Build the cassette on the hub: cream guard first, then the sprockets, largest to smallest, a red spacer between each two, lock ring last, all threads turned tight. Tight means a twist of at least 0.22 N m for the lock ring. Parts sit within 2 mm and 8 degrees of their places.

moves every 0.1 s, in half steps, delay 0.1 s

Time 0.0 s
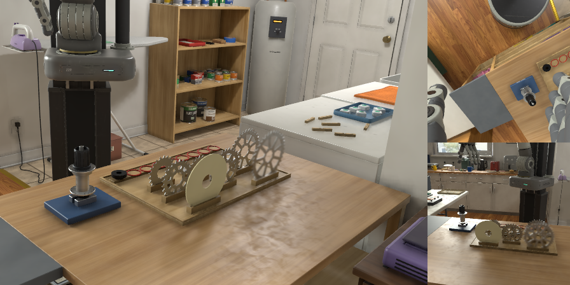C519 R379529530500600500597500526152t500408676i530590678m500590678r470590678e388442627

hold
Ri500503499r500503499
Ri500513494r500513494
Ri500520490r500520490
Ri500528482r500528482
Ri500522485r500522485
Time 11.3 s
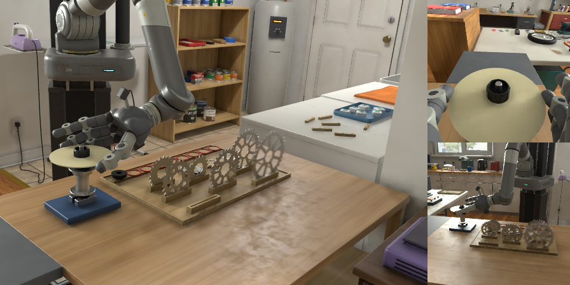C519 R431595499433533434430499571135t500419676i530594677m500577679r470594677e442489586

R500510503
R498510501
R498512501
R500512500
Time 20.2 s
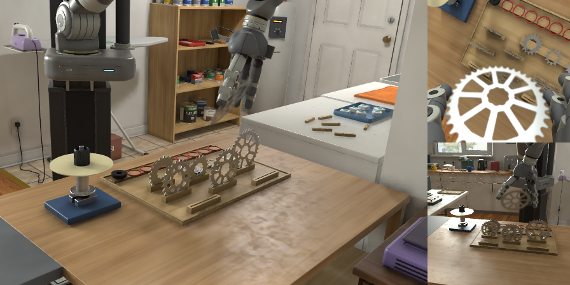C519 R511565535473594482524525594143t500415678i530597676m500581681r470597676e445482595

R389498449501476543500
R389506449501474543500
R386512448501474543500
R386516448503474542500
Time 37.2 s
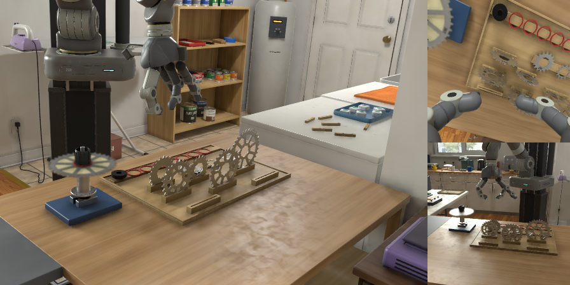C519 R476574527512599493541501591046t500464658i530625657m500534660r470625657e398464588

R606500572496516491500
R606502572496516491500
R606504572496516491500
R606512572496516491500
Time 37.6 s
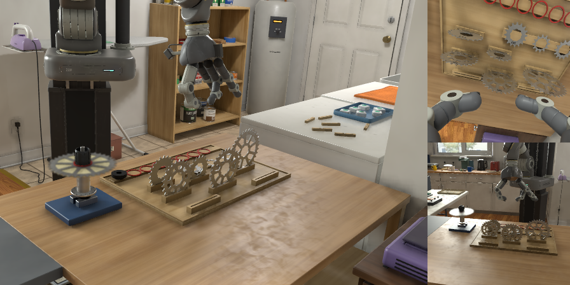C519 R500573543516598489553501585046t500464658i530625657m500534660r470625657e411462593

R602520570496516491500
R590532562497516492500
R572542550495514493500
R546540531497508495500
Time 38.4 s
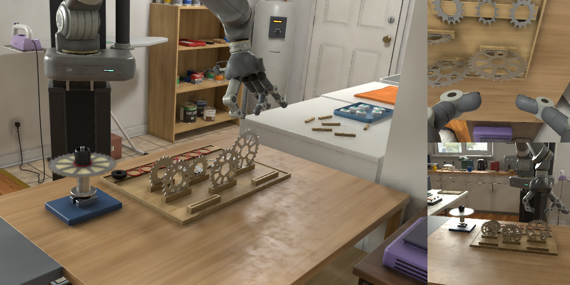C519 R529584562522596482567499574046t500464658i530625657m500534660r470625657e432468599

hold
hold
hold
R497500500
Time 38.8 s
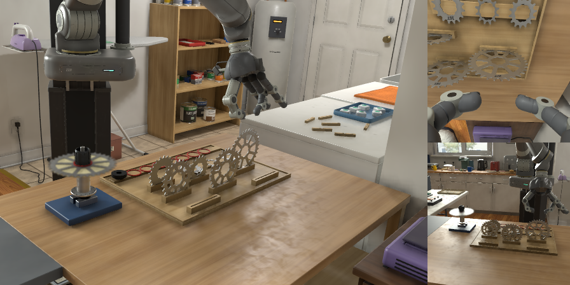C519 R529584562522596482567499574046t500464658i530625657m500534660r470625657e432468599

hold
hold
hold
R500506500t500498503m500505506
R498512501t500493512m500509516
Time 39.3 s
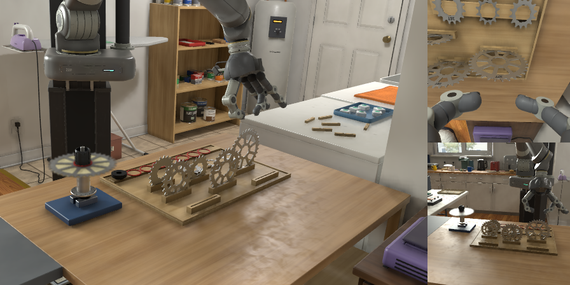C519 R529584562522596482567499574046t500464658i530625657m500534660r470625657e431468599

R498520501t500481518m500519517
R498526501t500476514m500524511
R497532502t500472507m500527504
R496532501t500469502m500528501
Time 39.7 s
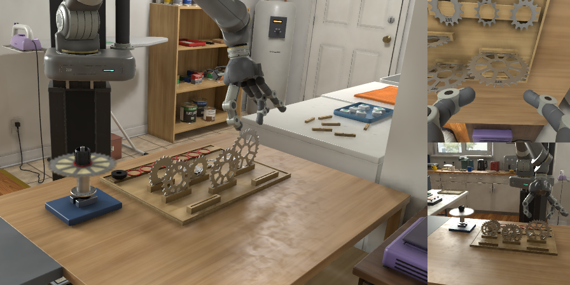C519 R528588563522596482567499574081t500448674i530625657m500552677r470625657e433469598

R497534502t500477500m500524500
R495538503t500486500
R497544502t500492500
R498546501t500495500
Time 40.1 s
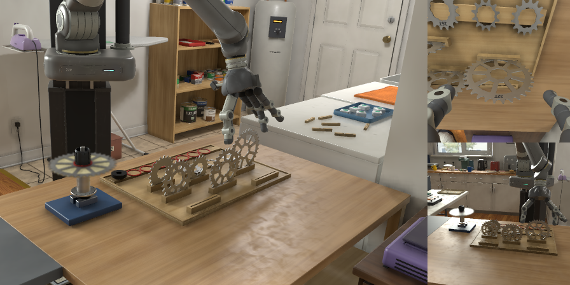C519 R528596563522596482567499574141t500418676i530625657m500583678r470625657e435472596

R498546501t500495499
R497540500t500497499
R497528502t500499500
R500514503
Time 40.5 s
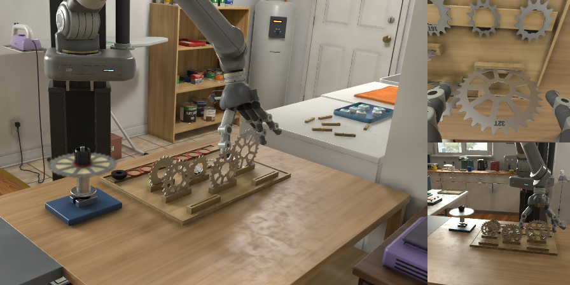C519 R527606563522596482567499574148t500413676i530625657m500585678r470625657e439476595

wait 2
R499500498
hold
Rt500504500m500496500
Rt500512500m500488500
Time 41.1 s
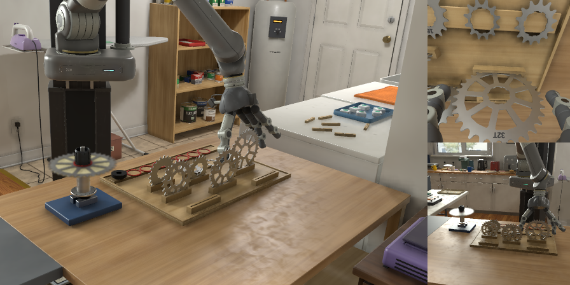C519 R527608563522596482567499574148t500413676i530625657m500585678r470625657e440477595

Rm500488500
Rt500509500m500491500
Rt500499501m500498501
Rt500500502i500497502m500490503r500497502
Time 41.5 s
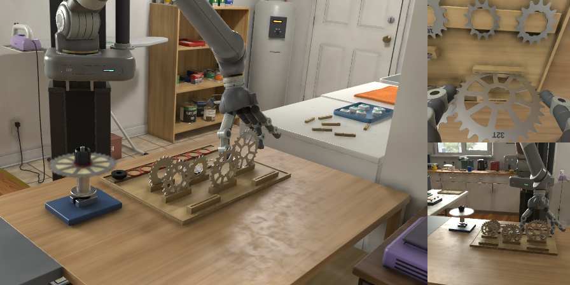C519 R527608563522596482567499574130t500423676i530625657m500576678r470625657e440477595

Rt500506502i500493506m500483503r500493506
Rt500510502i500493506m500482502r500493506
Rt500513502i500492506m500482501r500492506
Rt500513502i500492506m500482501r500492506
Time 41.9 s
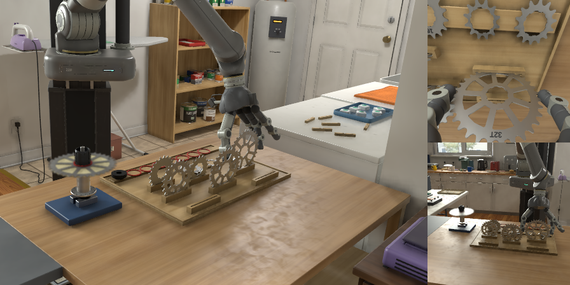C519 R527608563522596482567499574128t500421677i530619662m500572679r470619662e440477595

Ri500492506r500492506
R498498501497500500500i500492505m500481501r500492505
R498496501496500498500i500492505r500492505
R498488501i500492505r500492505
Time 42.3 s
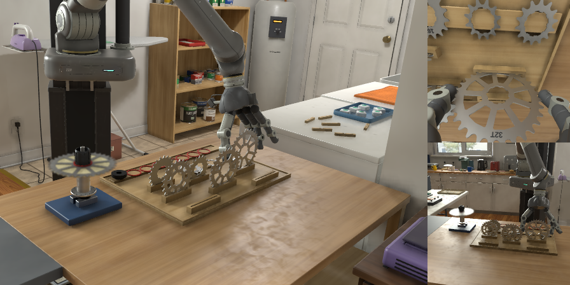C519 R527608563522596481567499574127t500422677i530609669m500573679r470609669e440477595

R498476501499500498500i500492505r500492505
R492458496499496506500
R482440488500488517500
R462426470501480529500
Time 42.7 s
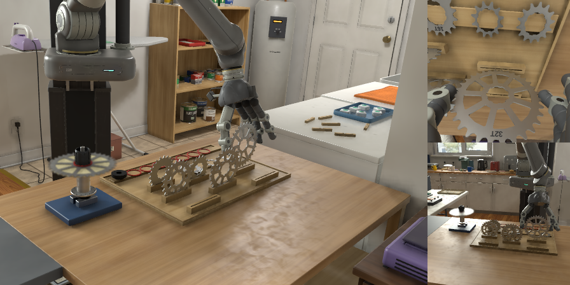C519 R525601563520596480565502576127t500422677i530600674m500573678r470600674e438474597

R442422455503474539500
R423430442503472547500
R410444434504470551500
R404458428504470551500
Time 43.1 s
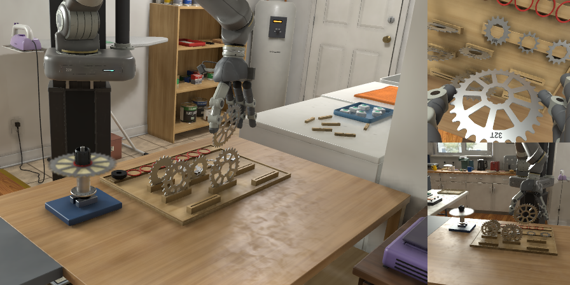C519 R511586552495598483546518587127t500421677i530599675m500572678r470599675e433471596

R402466429504470551500
R398474427502470552500
R398480427502470552500
R396486428502468552500
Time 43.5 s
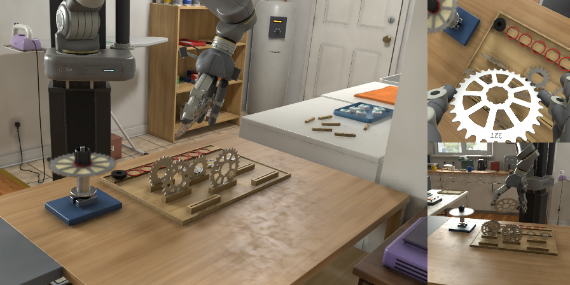C519 R489579537464591481516526595127t500421677i530599675m500572678r470599675e435474595

R395488427501468550500e515520490
R394494428501470550500
R394498428502470552500
R395504427502468552500
